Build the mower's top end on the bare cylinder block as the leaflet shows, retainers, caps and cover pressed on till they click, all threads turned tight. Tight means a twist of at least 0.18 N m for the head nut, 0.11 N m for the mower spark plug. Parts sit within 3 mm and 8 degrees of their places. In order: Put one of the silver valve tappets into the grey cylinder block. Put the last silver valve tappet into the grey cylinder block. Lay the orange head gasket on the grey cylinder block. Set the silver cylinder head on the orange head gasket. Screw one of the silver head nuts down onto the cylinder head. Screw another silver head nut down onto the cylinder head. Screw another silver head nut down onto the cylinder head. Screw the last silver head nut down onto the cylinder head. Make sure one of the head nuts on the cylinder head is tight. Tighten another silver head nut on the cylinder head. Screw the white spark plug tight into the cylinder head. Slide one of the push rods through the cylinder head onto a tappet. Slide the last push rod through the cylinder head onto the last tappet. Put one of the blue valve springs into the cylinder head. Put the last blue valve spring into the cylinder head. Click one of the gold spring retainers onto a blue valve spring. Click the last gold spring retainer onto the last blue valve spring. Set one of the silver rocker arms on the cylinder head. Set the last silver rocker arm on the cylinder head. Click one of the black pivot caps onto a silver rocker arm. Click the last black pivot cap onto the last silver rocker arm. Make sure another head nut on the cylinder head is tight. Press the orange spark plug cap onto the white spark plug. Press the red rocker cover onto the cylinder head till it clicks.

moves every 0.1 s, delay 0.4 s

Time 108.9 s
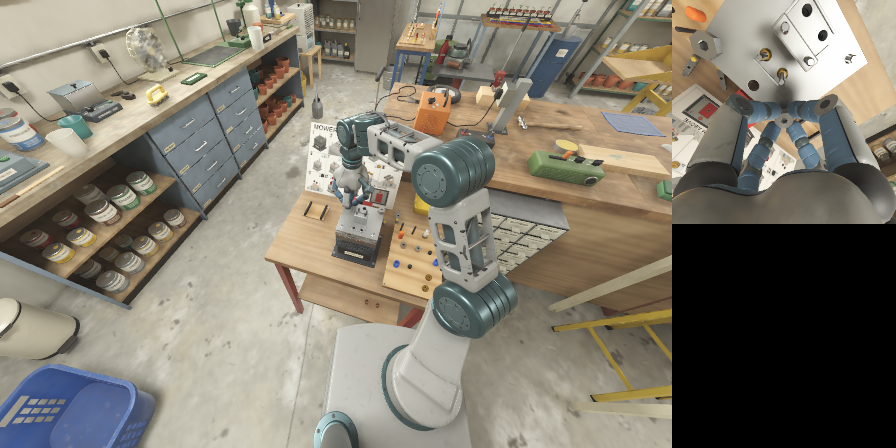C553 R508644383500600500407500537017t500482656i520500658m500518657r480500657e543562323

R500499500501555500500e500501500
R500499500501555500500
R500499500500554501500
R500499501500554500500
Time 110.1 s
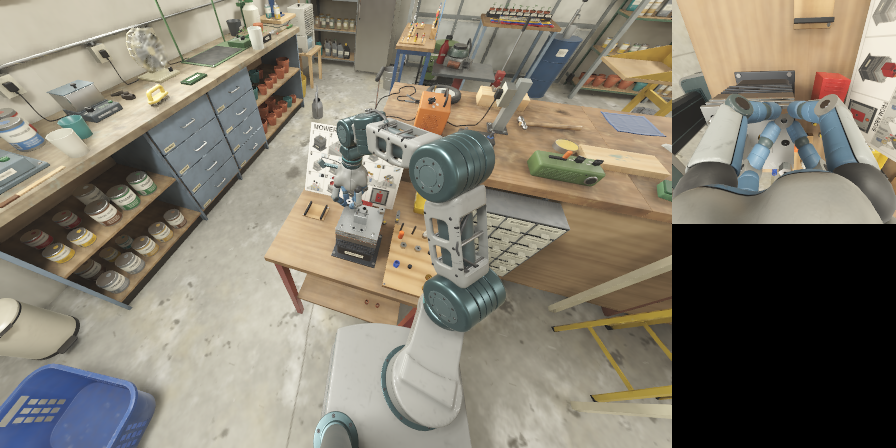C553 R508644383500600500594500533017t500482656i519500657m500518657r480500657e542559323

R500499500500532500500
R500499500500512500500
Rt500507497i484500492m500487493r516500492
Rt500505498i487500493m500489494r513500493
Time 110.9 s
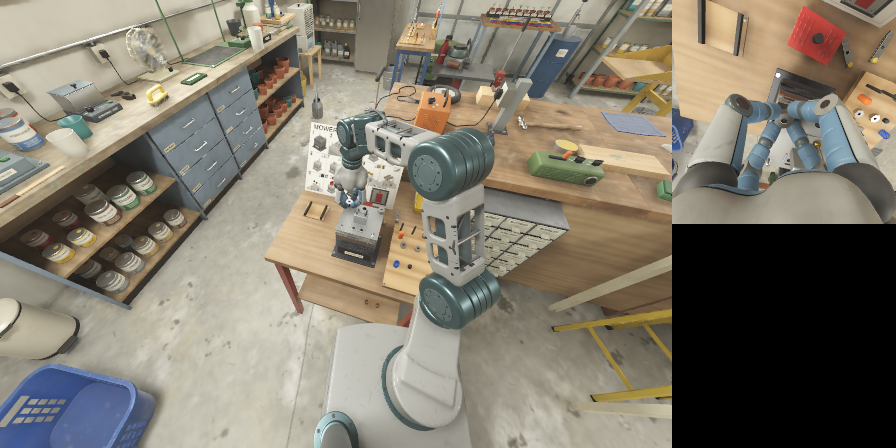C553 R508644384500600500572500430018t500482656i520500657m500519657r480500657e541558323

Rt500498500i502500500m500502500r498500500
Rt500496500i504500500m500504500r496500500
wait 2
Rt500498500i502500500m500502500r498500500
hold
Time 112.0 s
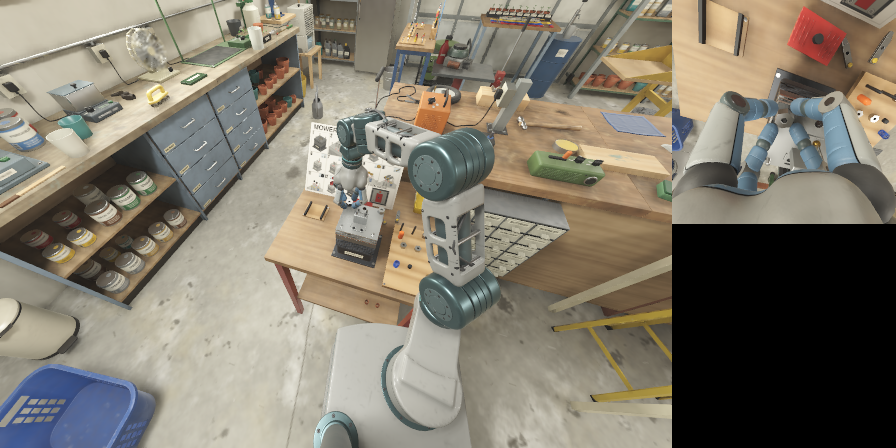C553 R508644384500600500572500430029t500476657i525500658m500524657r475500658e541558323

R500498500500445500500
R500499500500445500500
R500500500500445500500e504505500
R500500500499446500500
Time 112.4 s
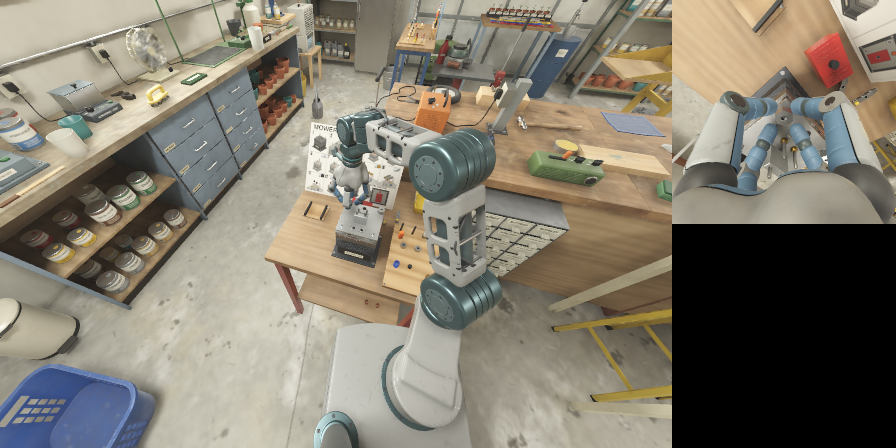C553 R508642384500600500599500486031t500475658i525500658m500525657r475500658e541559323

R501500500499446500500
R500500500500445500500
R500500500500445500500
R500500500500446500500
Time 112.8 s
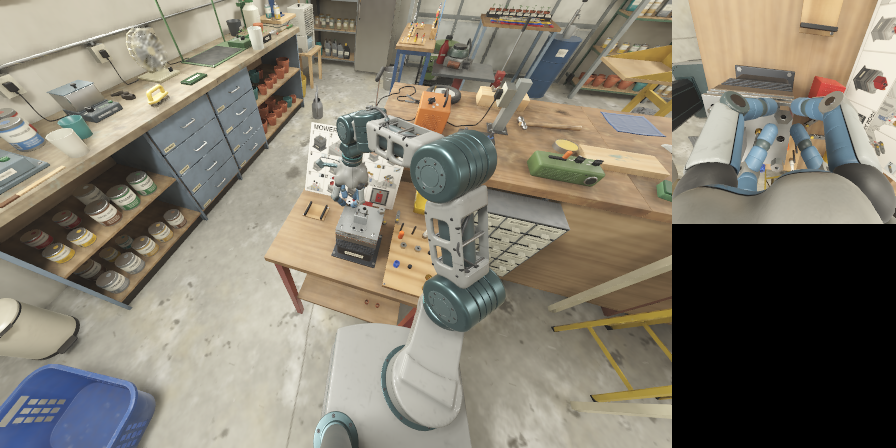C553 R507642384500600500578500562031t500475658i525500658m500525657r475500658e542559322

R500500500500446500500
R500500500500445500500
R501500500500445500500
R500500500500445500500
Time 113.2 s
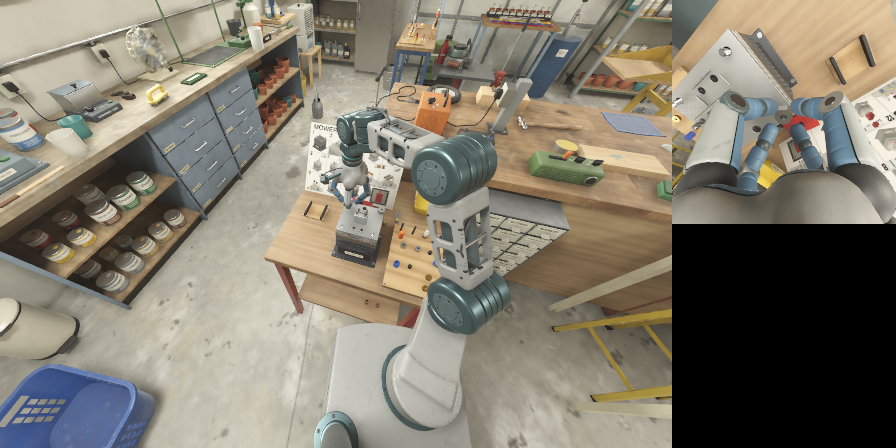C553 R508642384500600500509500600031t500475658i525500658m500525657r475500658e543560323

R500500500500445500500e502505501
R500500499500446500500
R500500500500446500500
R499499500500445500500
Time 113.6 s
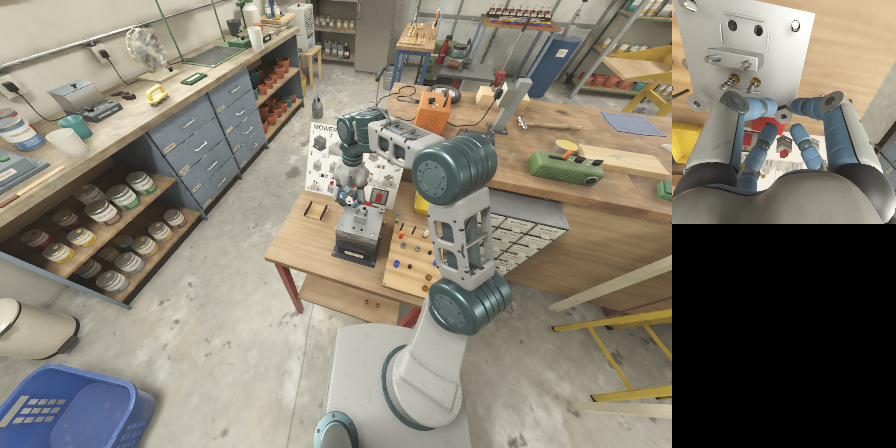C553 R508642384500600500434500575031t500475658i525500658m500525657r475500658e543561323

R499500500500445500500
R501501500500445500500
R501503500500445500500
R500505500500446500500
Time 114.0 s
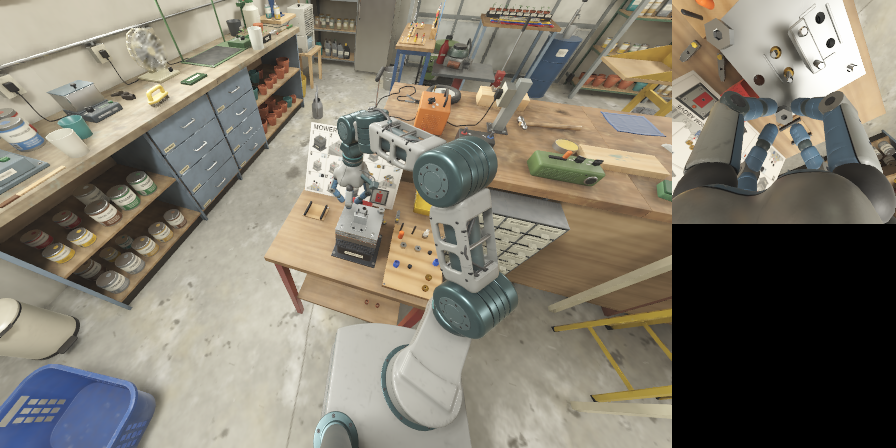C553 R508642384500600500400500504031t500475658i525500658m500525657r475500658e544562323

R500505500501446500500
R500504500501457500500t500505500i494500500m500496500r505500500
R500502500500479500500e501504500
Rt500505500i494500500m500496500r505500500
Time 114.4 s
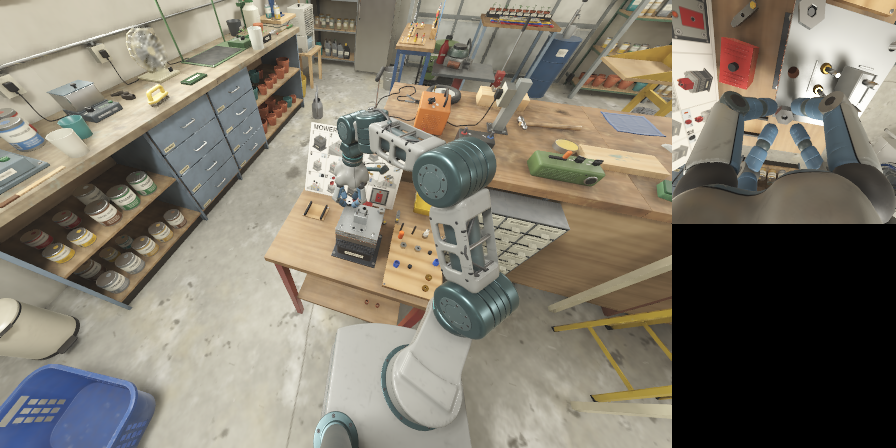C553 R508642384500600500429500429031t500475658i525500658m500525657r475500658e544563323

R500500500500500500500t500505500i499500499m500496500r505500500
Rt500505500m500496500r501500500
Rt500501499m500495500
Rt500505497i491500496m500494497r508500496
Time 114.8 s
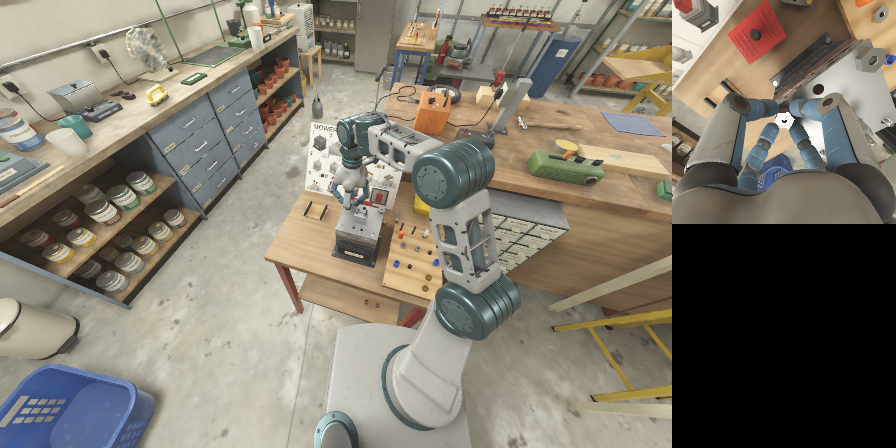C553 R508644384500600500480500402025t500479658i522500658m500523657r478500658e544564323

Rt500509495i484500494m500488494r515500493
Rt500513494i479500491m500483490r520500490
Ri481500491
R500499500500512500500t500512494
R500499500500534500500
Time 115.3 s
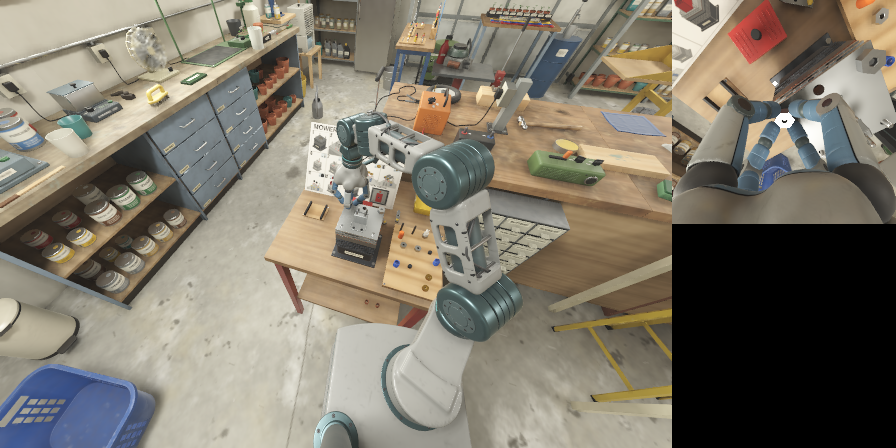C553 R508644384500600500480500402020t500481658i521500657m500520658r480500658e544564323

R500499500500549500500
R500499500500554500500
R500499500500555500500
R499499500500555500500e500499500
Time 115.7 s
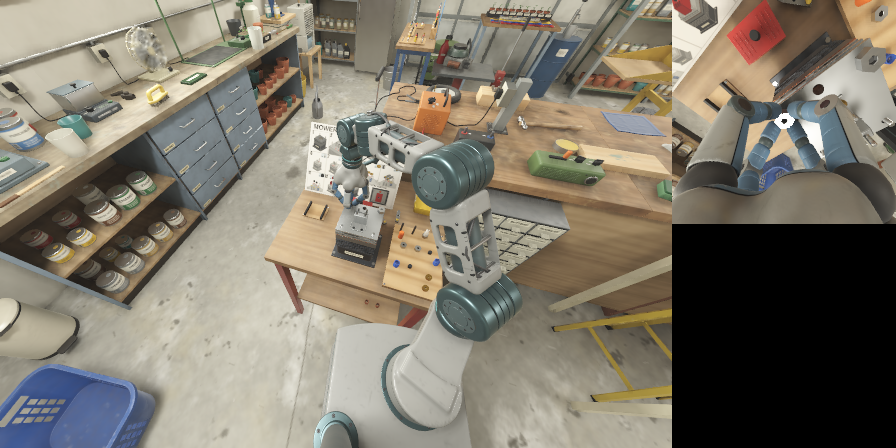C553 R508644384500600500474500404017t500482657i519500657m500519657r481500657e544564323

R499499500500555500500
R499499500500555500500
R499499500500554500500
R499499500501554500500e500500499
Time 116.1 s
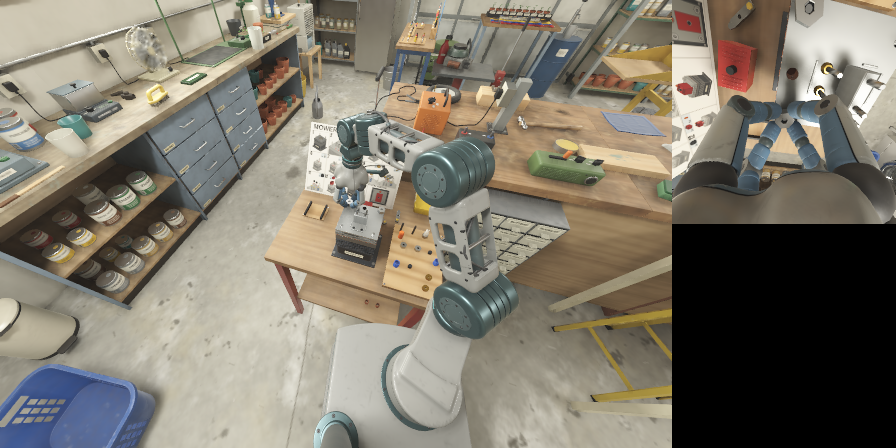C553 R508644384500600500414500448017t500482657i519500657m500519657r481500657e544562323

R499499500501555500500
R499499500500555500500
R499499501500555500500
R499499501500555500500
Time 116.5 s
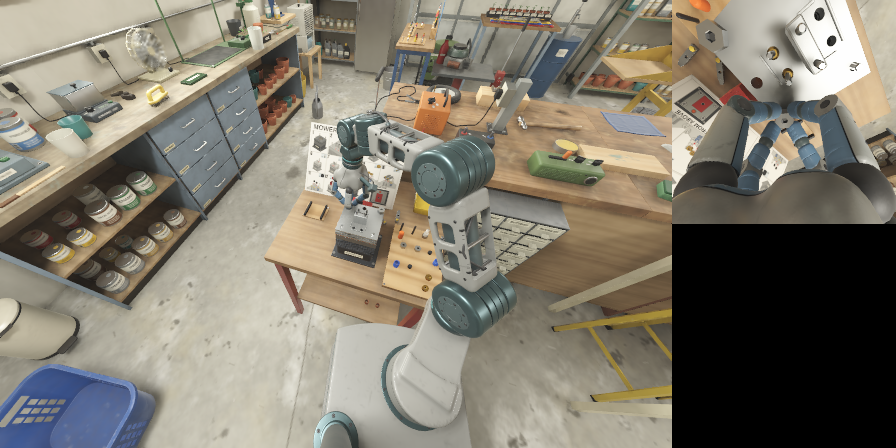C553 R508644384500600500404500527017t500482657i519500657m500519657r481500657e543562323

R499499501500555500500
R499499501500554500500
R500499501501554500500
R500499501501555500500e501500499
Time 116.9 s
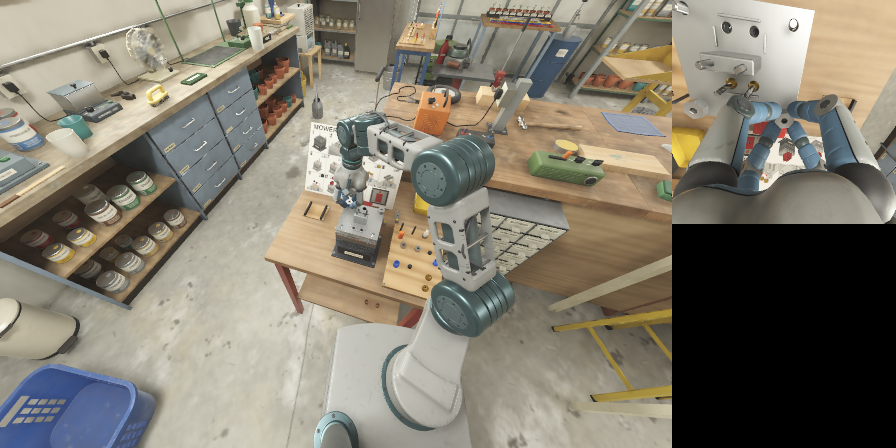C553 R508644383500600500453500588017t500482657i519500657m500519657r481500657e543562323

R500499501501555500500
R500499501500555500500
R500499501500555500500
R500499501501555500500
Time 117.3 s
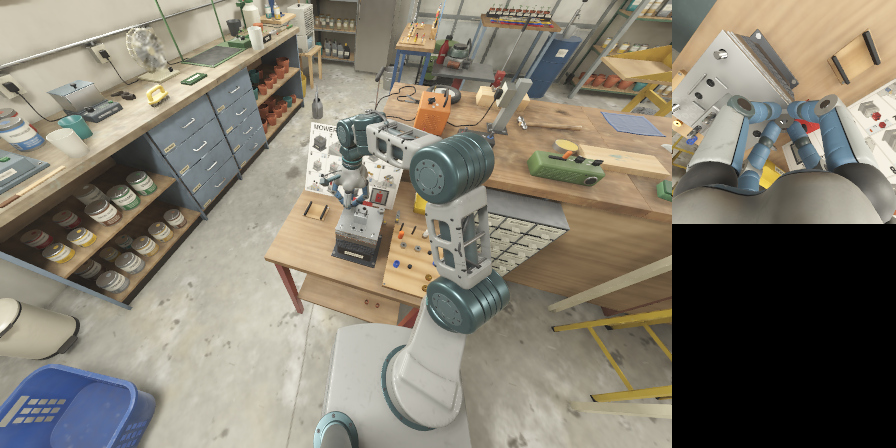C553 R508644383500600500531500595017t500482657i519500657m500519657r481500657e542560323

R500499501501555500500
R500499501500555500500
R500499501500555500500
R500499500500555500500e501500500
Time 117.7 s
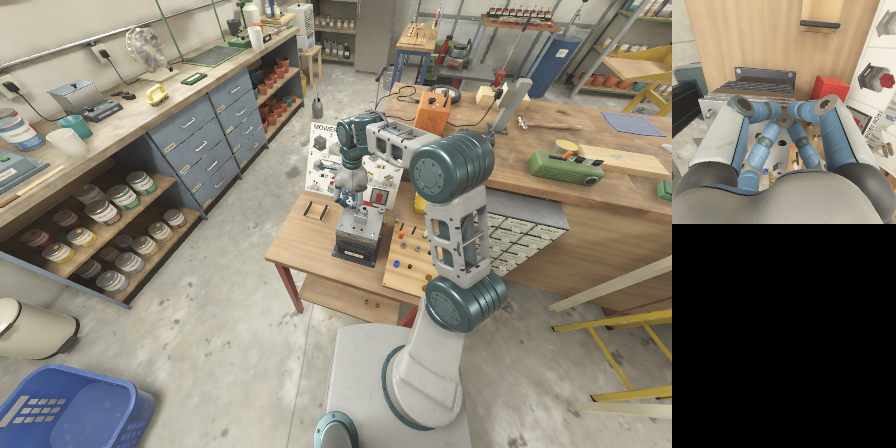C553 R508644383500600499591500542017t500482657i519500657m500519657r481500657e542560323

R500499500500543500500
R501499500500521500500
hold
hold
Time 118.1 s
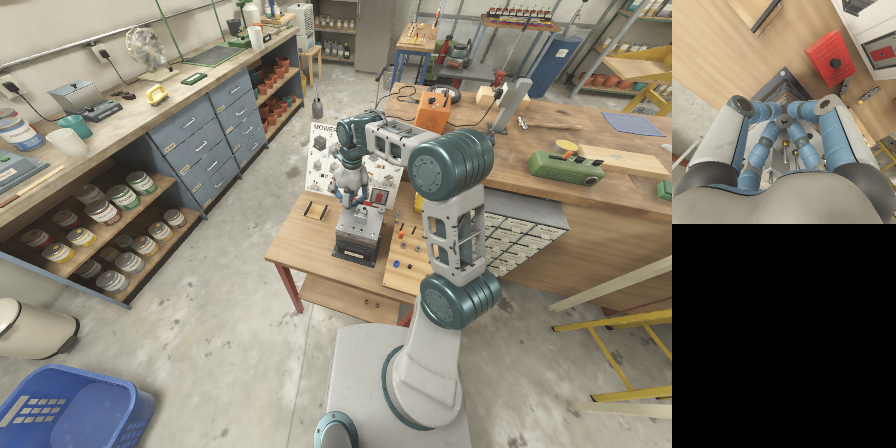C553 R507644384500600500593500463017t500483657i519500657m500519657r481500657e541559323

hold
hold
Ri482499491m500482490r519499490
hold
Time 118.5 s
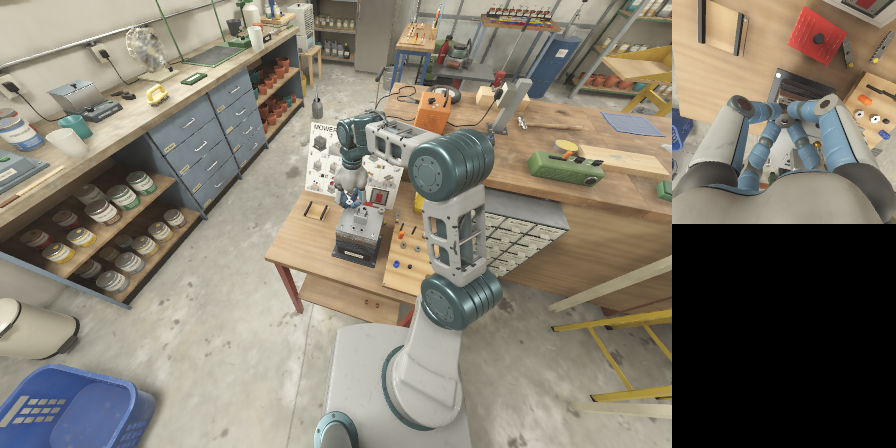C553 R508645384500600500572500430018t500483657i519500657m500519657r481500657e541559323

hold
Rt500506498i491500496m500491496r510500496
Rt500501500i500500499m500501500r500500501
Rt500498500i502500500m500502500r498500500
R501499500t500496500i504500500m500504500r496500500
Rt500494499i505500500m500505500r495500499
Rt500494500r495500499
Rt500496500i502500500m500502500r498500499
Rt500499500
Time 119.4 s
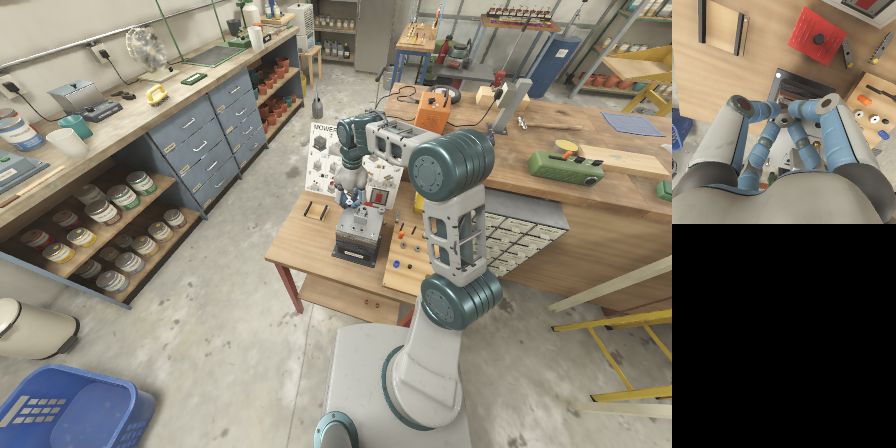C553 R508644384500600500572500431022t500480658i521500658m500521657r479500658e541559323

R500499500500488500500
R500497500500467500500
R500495500500451500500
R500494500500446500500
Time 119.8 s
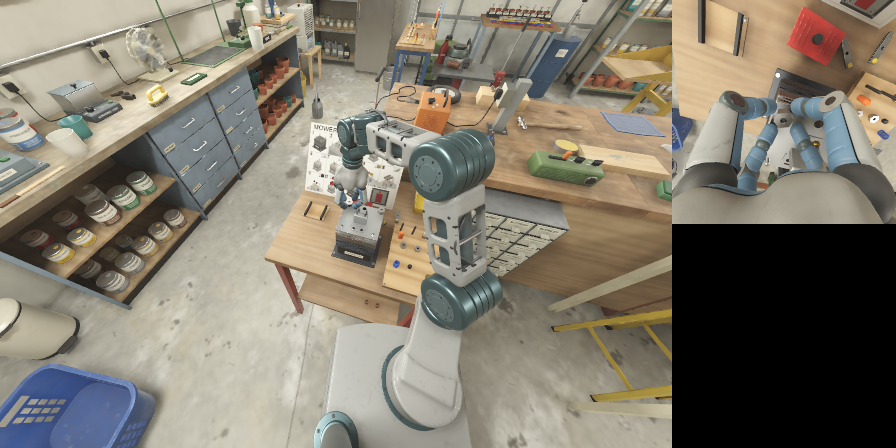C553 R508644384500600500572500431032t500474657i525500658m500525657r474500657e541559323

R500496499500445500500
R500498499500445500500
R500499500500445500500
R500500500500445500500
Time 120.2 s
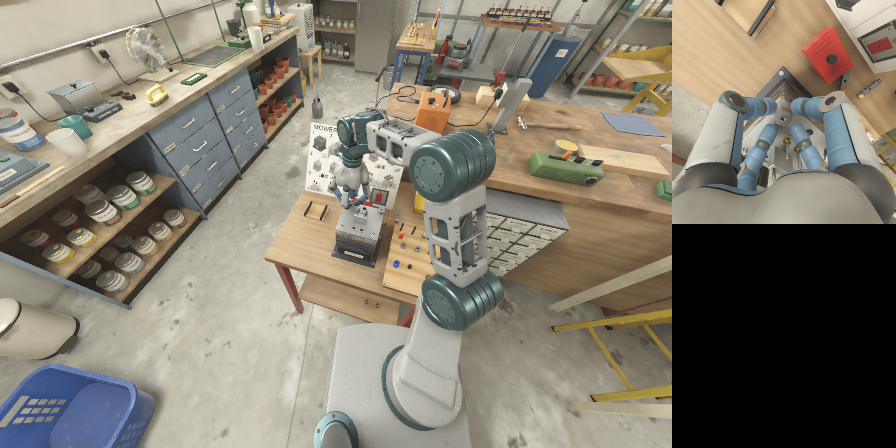C553 R508643384500600500597500476032t500475657i525500658m500525657r474500657e542559323

R500500500500446500500e503505501
R500500500500446500500
R500500500500445500500
R500500500499445500500
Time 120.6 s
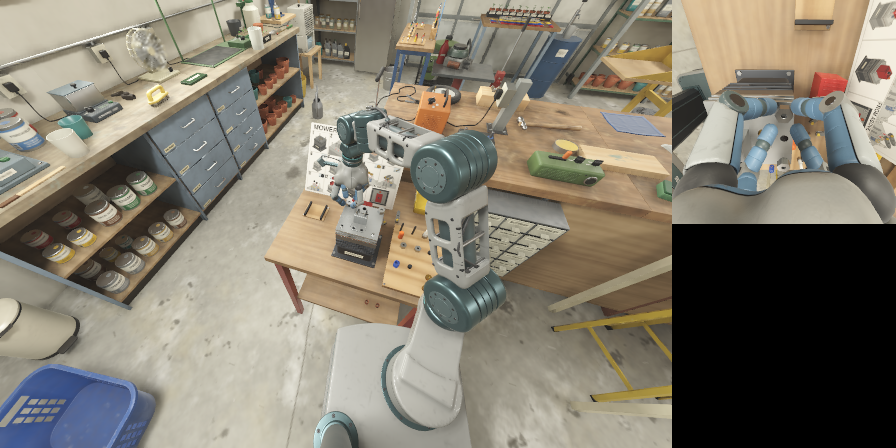C553 R508642384500600500584500554032t500475657i525500658m500525657r475500657e542559322

R500500500499445500500
R501500500500446500500
R500500500500446500500
R500500500500445500500
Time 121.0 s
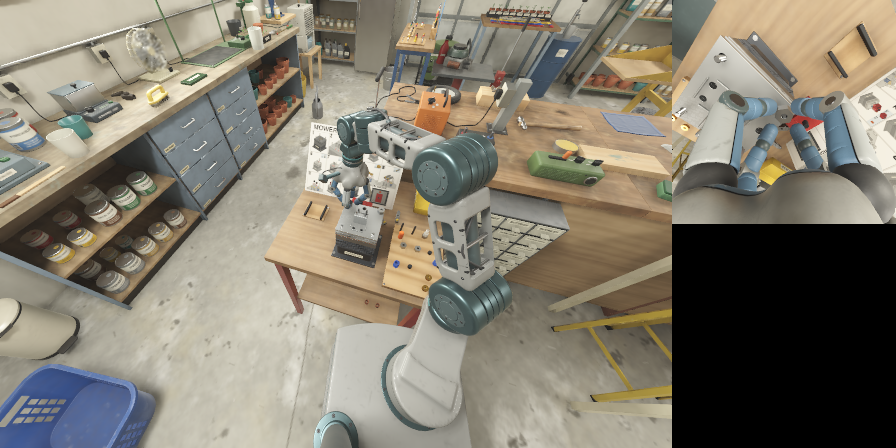C553 R508642383500600500519500598032t500475657i525500658m500525657r475500657e543560323

R500500500500445500500
R500500500500445500500e502505500
R500500500500445500500
R500500500500446500500
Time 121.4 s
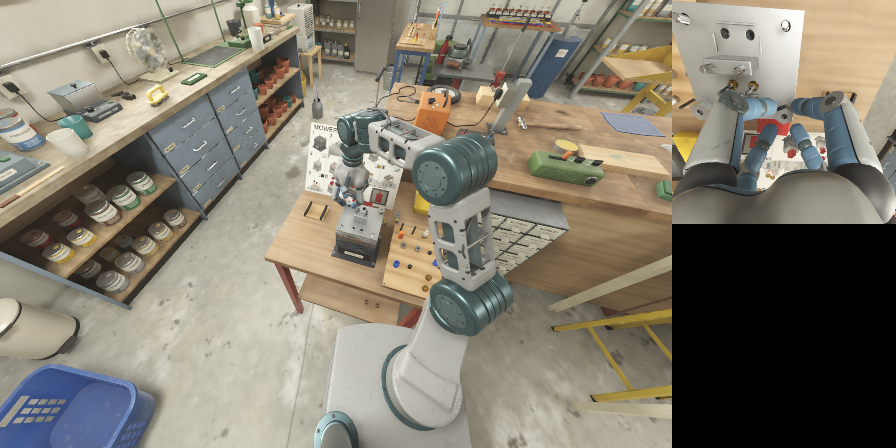C553 R508642384500600500442500581032t500475657i525500658m500525657r475500657e543561323

R500499500500446500500
R500500500500445500500
R500501500500445500500
R500503500500445500500
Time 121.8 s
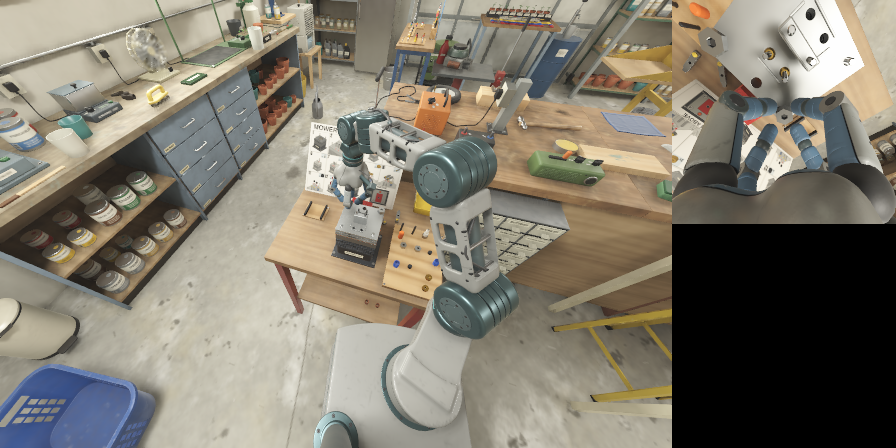C553 R508642384500600500401500513032t500475657i525500658m500525657r475500657e544562323

R500505500500446500500
R500506500501446500500
R500504500501457500500t500505500i495500500m500495500r504500500e501504499
R500501499500479500500
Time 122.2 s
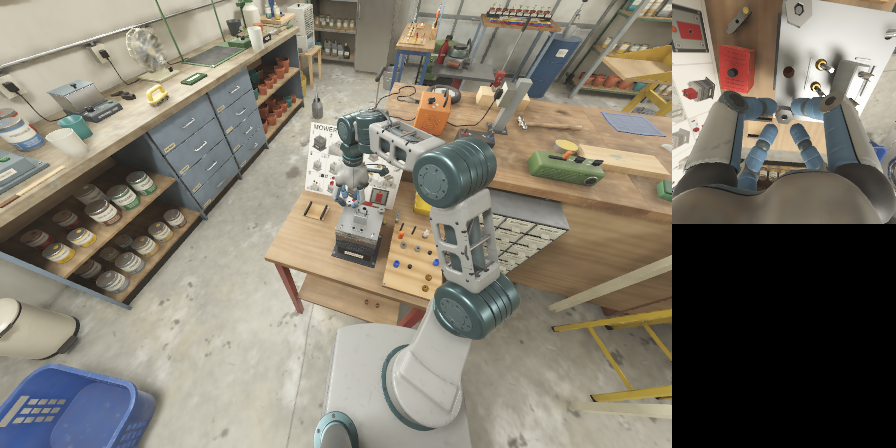C553 R508642384500600500422500437032t500475657i525500658m500525657r475500657e544563323

Ri495500500r504500500
R500500500500500500500t500505500i495500500m500495500r504500500
Ri495500500m500495500r504500500
Rt500501500i498500499m500499500r501500500
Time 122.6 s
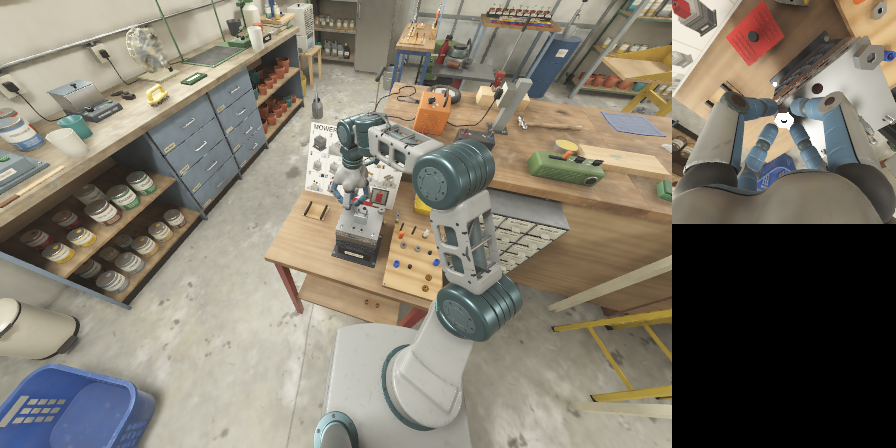C553 R508644384500600500479500402027t500477657i523500658m500523657r476500657e544564323

Rt500513492i478500487m500479487r521500488
Rt500527482i459500469m500460470r539500471
Rt500535473i450500453m500451454r549500455
Rt500534475i451500455r548500457
R500499500500512500500t500533475
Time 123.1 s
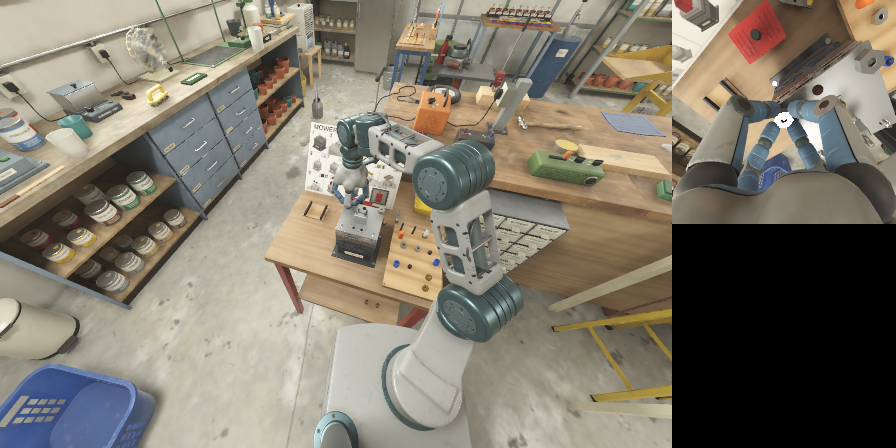C553 R508644384500600500480500402020t500480658i520500658m500520658r479500658e544564323

R500499500500533500500m500452456
R500499500500548500500
R500499500501553500500
R500499500501554500500
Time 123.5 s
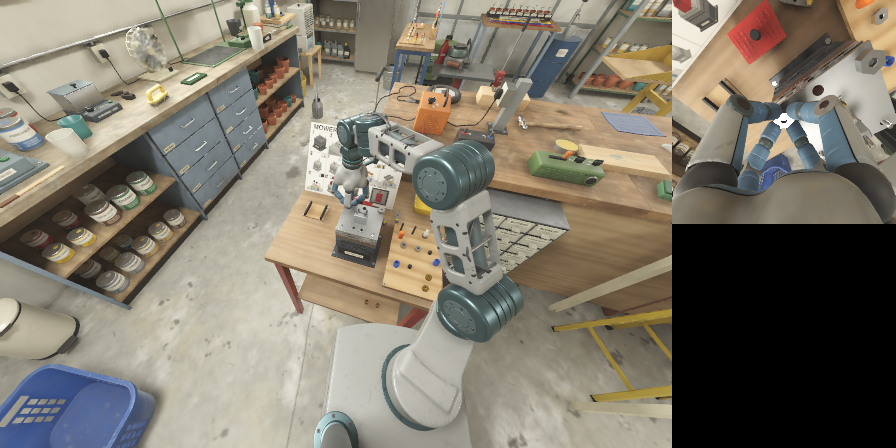C553 R508644383500600500480500402016t500483656i517500657m500518656r482500656e544564323

R500499500500554500500
R500499501500553500500e500502501
R500499501500553500500
R500499500500554500500
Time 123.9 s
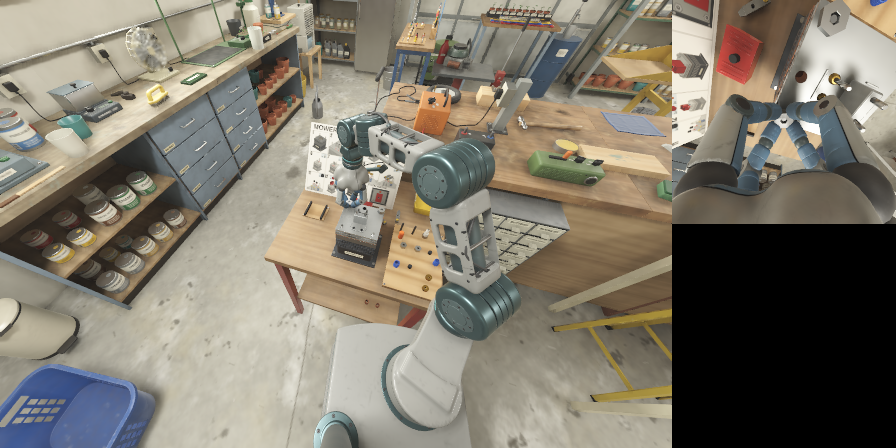C553 R508644383500600500427500431016t500483656i517500657m500518656r482500656e544563323

R500499501500554500500
R500499501500554500500
R500499500500554500500
R500499500500553500500
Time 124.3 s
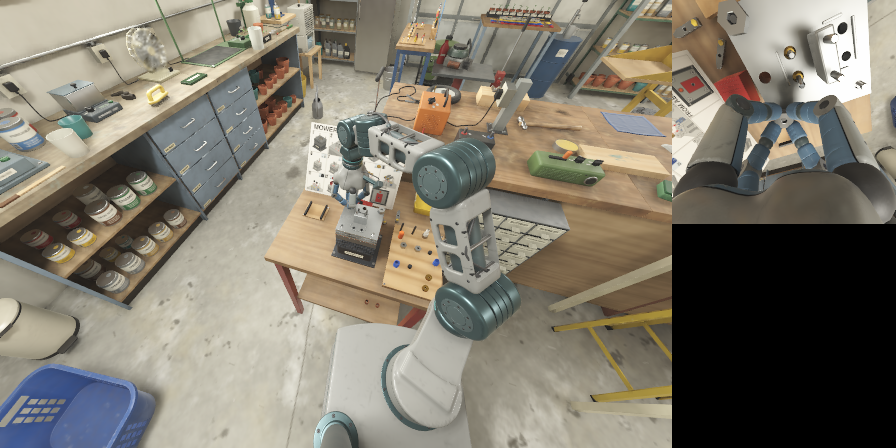C553 R508644384500600500400500503016t500483656i517500657m500518657r482500656e544563323

R501499500500553499500
R501499500500554499500e499501500
R501499500500554500500
R501499500500549501500
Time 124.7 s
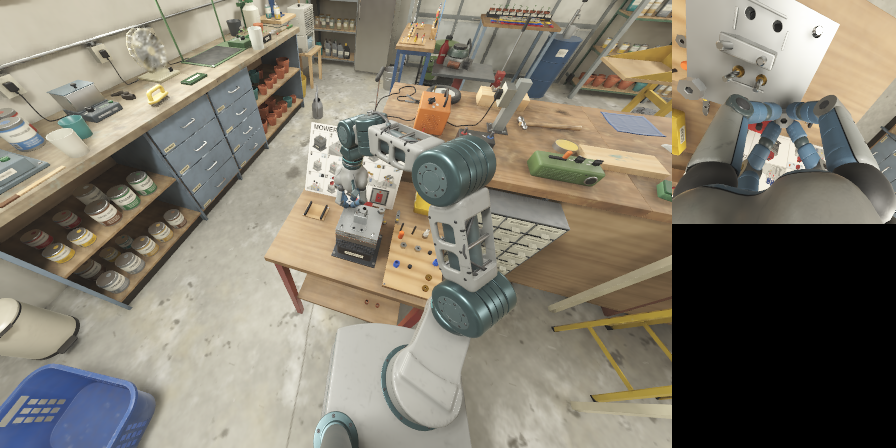C553 R508644383500600500433500574016t500483656i517500657m500518656r482500656e544562323

R501499500500540500500
R501499500500533500500
R501499500499531500500t500532476m500452455
R501499500499530500500
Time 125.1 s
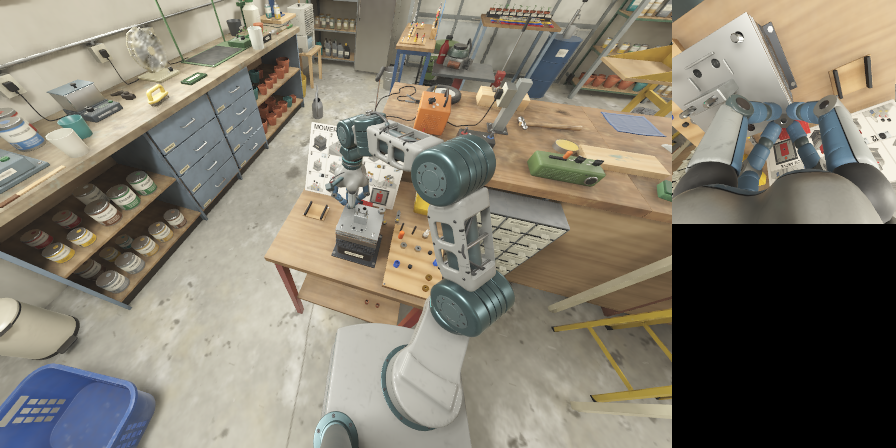C553 R508644383500600500506500600016t500483656i517500657m500518656r482500656e543561323

R501499500500530500500
R501499500500531500500
R501499500500531500500
R501499500500531500500
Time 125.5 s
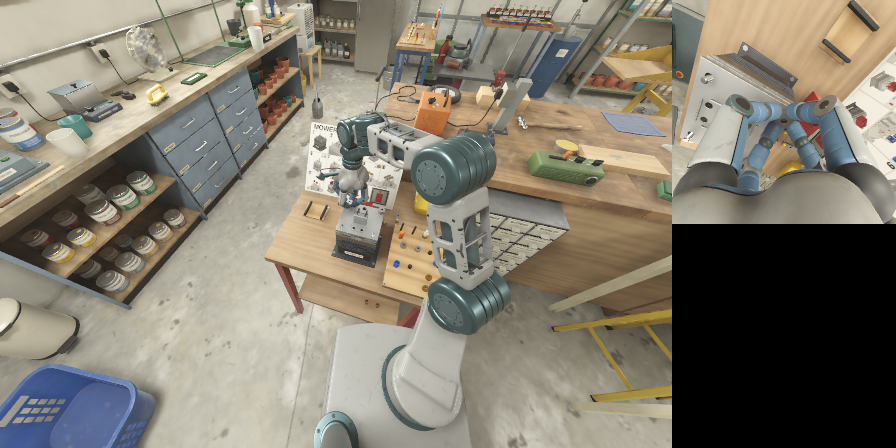C553 R508644384500600500556500583016t500483656i517500657m500518656r482500656e543560323

R501499500500531500500
R501499500500531500500
R500499500500531500500e501501500
R500499500500531500500
